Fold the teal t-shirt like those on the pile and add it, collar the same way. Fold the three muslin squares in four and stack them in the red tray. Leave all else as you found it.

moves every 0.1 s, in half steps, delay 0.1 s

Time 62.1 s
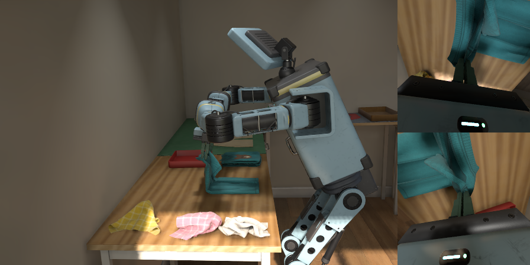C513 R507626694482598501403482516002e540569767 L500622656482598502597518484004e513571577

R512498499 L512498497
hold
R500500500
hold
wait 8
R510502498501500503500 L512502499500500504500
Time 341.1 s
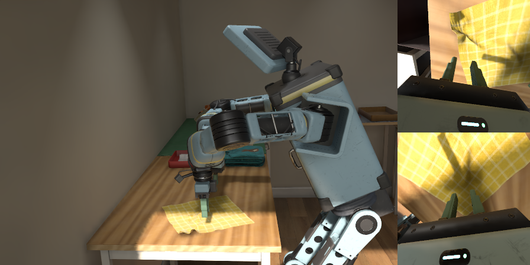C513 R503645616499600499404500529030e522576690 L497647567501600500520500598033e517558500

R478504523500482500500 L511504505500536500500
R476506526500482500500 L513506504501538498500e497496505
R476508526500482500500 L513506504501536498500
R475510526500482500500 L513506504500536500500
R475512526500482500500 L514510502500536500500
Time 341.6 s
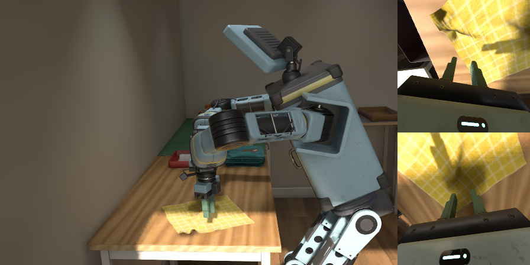C513 R496647622499600499401500512033e523576694 L500649568501600500552499585033e516558501

R476512526499482502500 L514510502500536500500
R477514525501482503500 L512510503502536501500
R478516523502482501500 L511510505502536501500
R480516519500482500500e500500504 L510510502500536500500
R482518518500482500500 L510512502500536500500
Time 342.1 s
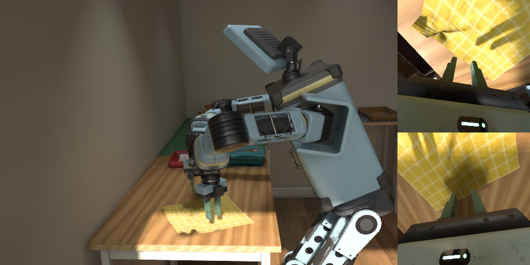C513 R490651629499600499400499494033e524577697 L504651569501600500578499562033e515559502

R487518514500482500500 L507514503500536500500e499520497
R491518509500482500500 L504514502500536500500
R496520505500484500500 L503516499500532500500
R497520501499488502500 L502516501500526500500
R501518498499490502500 L502514501500520500500
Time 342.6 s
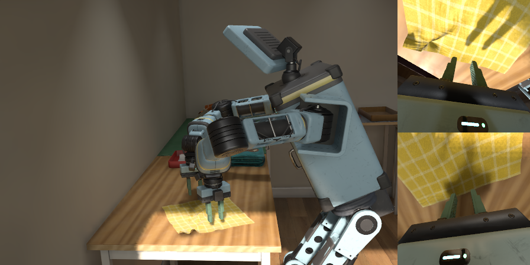C513 R487656632500600499402499478033e524580697 L505655569501600500594499534033e515563502

R500512500502494501500 L500510500500514500500
R500506500502496501500 L498506499
hold
L500500500
hold
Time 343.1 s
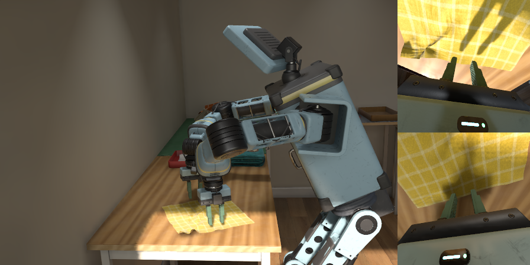C513 R487658631499600499404499474033e524581697 L505657569501600500597499526033e515564503

hold
R500506500 L500506500
R500512500 L500512500
R501518498499500497500 L500518500
R499520497 L500520500501500503500
R499518497501500498500 L500518500
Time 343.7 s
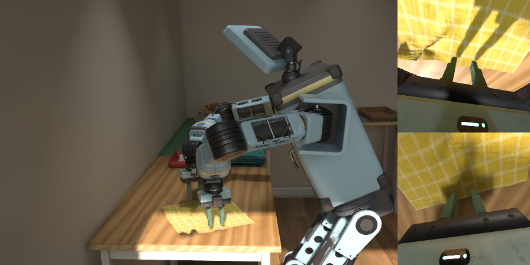C513 R487662631500600499403500474033e524583696 L505661569500600500597500526033e514566503

R500514500 L500512500500500500500
R500510500 L500508500
R500506500 L500506500
hold
hold
hold
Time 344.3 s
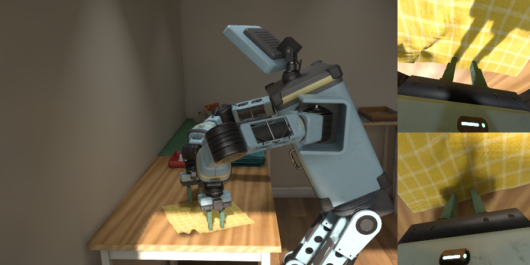C513 R487664631500600499403500474033e524584695 L505662569500600500597500526033e514567504

R500504500500500500492 L500502500500500500492
hold
hold
hold
R500504500500500500490 L500502500500500500491
R500504500500500500490
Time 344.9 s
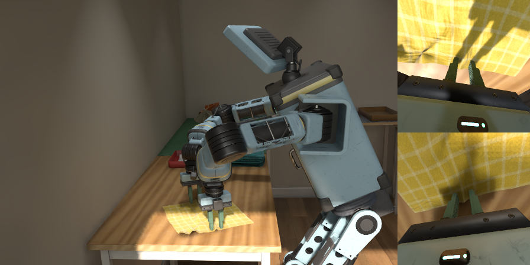C513 R487664631500600500403500474019e524584695 L505662569500600500597500526019e514567504

hold
hold
R500504500500500500494 L500502500501500498493
hold
R500504500500500500497 L501502498500500500500
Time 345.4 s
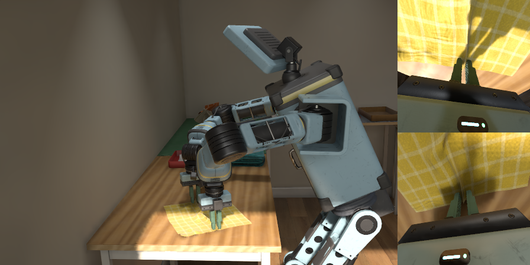C513 R487664631500600500403500474009e524584695 L505662569500600500597500526008e514567504

hold
R500504500500500500506
hold
hold
hold
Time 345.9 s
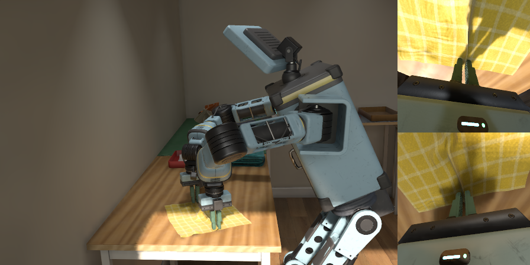C513 R487664631500600500403500474008e524584695 L505662569500600500597500526008e514567504

R500504500498500499495 L500502500500500500495
hold
hold
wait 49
R500496500 L500496500
R500486500499500502500 L500486500
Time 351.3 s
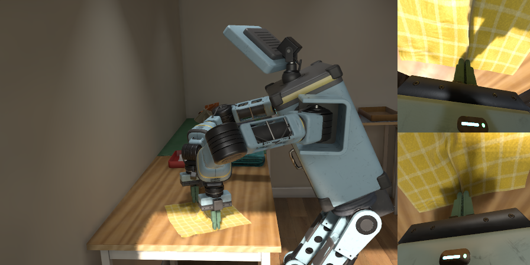C513 R487664631501600499403500474002e524584695 L505662569500600500597500526002e514567504

R500470500 L498472499501500498500
R502458501499500502500e498470510 L500460500e505472494
R502448501 L500448500e506464492
R502440501 L500440500
R502434501 L500434500
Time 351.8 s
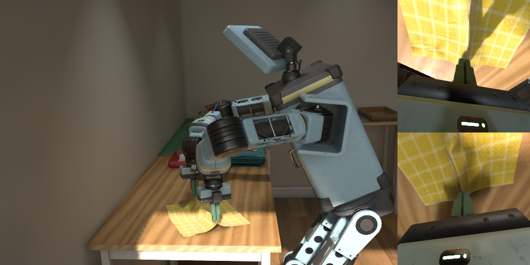C513 R488653631499600499403499474002e524577698 L505652569501600500597499526002e516560501

R500428500 L498430499
R502428501500500500500 L497428501
R501426503501502503500e503456512 L496426503499502502500e513456495
R500426509499504506500e507454519 L493426506497504505500
R501430516498506508500e513460528 L485432513497506507500
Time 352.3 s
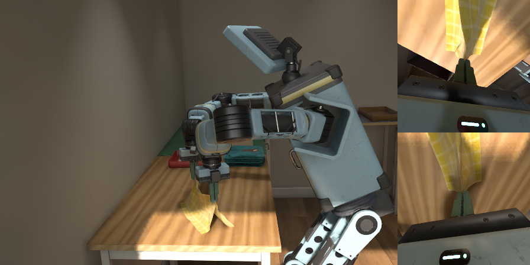C513 R488633632497600499403497475002e525566701 L504632569499600500597501525002e520549498

R497450530498510510500e514472531 L475450524498510510500
R490470540498512510500 L466470535499512511500
R482484556498514510500 L454484549498514510500
R475484572497514512500 L440486565498514513500
R471490584498514513500 L434490577498514513500
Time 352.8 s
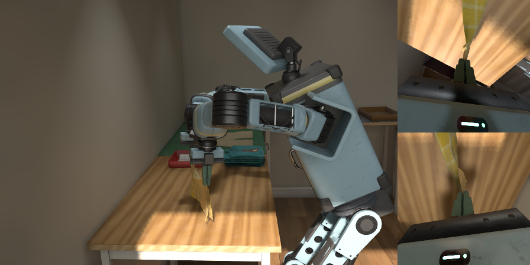C513 R485623643487599497402487486002e531562713 L495622579490599499598510514002e515544509

R471494584499516511500 L435494580498514513500
R475496577499514511500e535496548 L441496574498514513500e474496574
R480500570498514513500e535496543 L447500565500514513500e480498566
R482500565500514513500 L453500562500514513500e483500558
R484504561500512513500 L456504561500512513500
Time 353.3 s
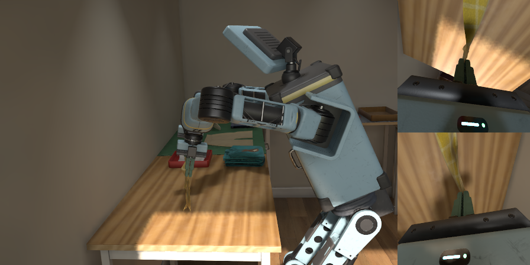C513 R479621664476597499403476499002e540561726 L480620599478598500598522501002e508544529

R486506558501512512500 L459506558502512514500
R488506554501512512500 L461506554502512514500
R490508548501510512500 L465508550501510512500
R491508542501508512500 L472508544501508512500
R494508531500508509500 L480506533500508509500
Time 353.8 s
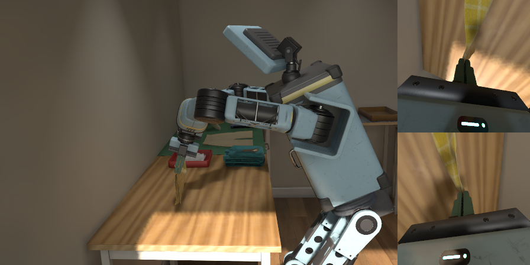C513 R475623679465594502407465509002e548564734 L469622614467595503594533492002e506547542

R497506521500506504500 L488504521501506507500
R498504508501502503500 L493502510
hold
R500500500
hold
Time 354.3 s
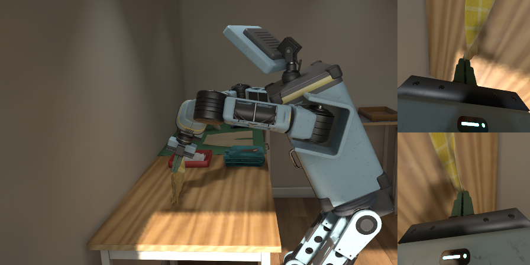C513 R475624682462592504408462511002e550565735 L467623618464593505592537489002e505548544

hold
hold
hold
R502506501499500502500 L503506499
R506514501 L508514497501500503500
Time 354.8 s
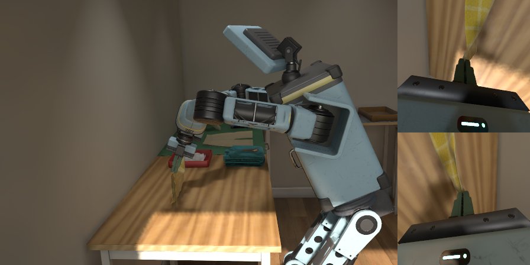C513 R475625682461592504409461511002e550565735 L467623618464593505592537489002e505548544

R515522501500500504500 L515522496500500504500e500500500
R521524499501500507500 L521526497501500507500e500500500
R529528496500500509500 L530526497500500509500
R535528497502500510500e520510514 L537528493500500509500
R540530495502500510500e520510514 L540528495500500509500
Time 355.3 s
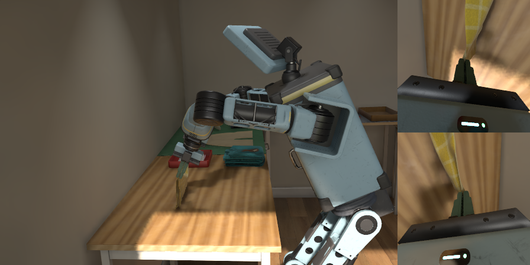C513 R481631682455589504411455511002e554568738 L474630617457590505590543489002e505549543

R545534495500500509500 L542532496502500510500
R546540496500500509500 L546538496502500510500
R544538496501502512500 L546536496501500512500
R545542495502500510500 L547540494499500511500e497522521
R545542495502500510500 L546542496500500509500e497522521
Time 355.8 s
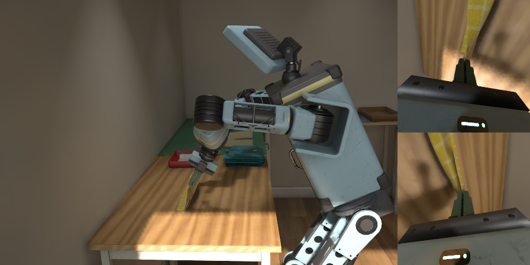C513 R493641680447585505416447511002e560574742 L486640615449586507585552489002e504554546

R543544494502500510500 L545542495500500509500e497528521
R542546496501500507500 L542542496500500509500e497534521
R539544497501500507500 L539542497501500507500e498536523
R537542496501500507500 L537540496501500507500
R533540496502500505500 L535540497501500507500
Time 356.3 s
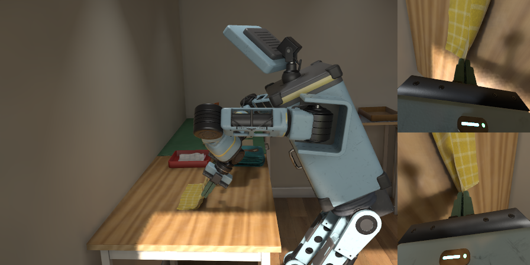C513 R505653679441580506420440510002e564582743 L497651614442581507581558490002e504563552

R529536496502500505500 L530536497
R522530495500500504500 L524530496501500503500
R517522497 L517522497
R512514499 L510514498
R506508501 L504508500
